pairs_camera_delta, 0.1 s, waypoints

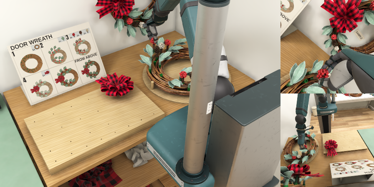R 67 -273 1513, 13 74 66, -35 -58 73, 26, tips 15 26 124, 24 67 126, 6 67 126. Base. Camera 940, -3 -77 -64

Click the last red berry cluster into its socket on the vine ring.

position x=+6 y=+10 z=+17 rotation rx=+0.6 ry=+0.6 rz=+0.5 grip=-14 thumb thumb_x=+4 thumb_y=+39 thumb_z=-17 index index_x=-4 index_y=-23 index_z=-8 middle middle_x=-1 middle_y=-20 middle_z=-8 | base forward=+1 left=+0 turn_left=+0.0
